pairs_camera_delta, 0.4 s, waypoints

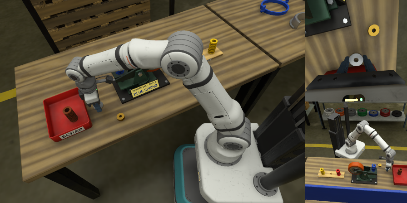R -242 15 840, 6 56 82, 31 77 -55, 43. Base. Camera 741, -6 -57 -82

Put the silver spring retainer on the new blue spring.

position x=+13 y=-114 z=-108 rotation rx=-1.6 ry=-15.5 rz=-22.6 grip=-9 | base forward=+0 left=+0 turn_left=+0.0
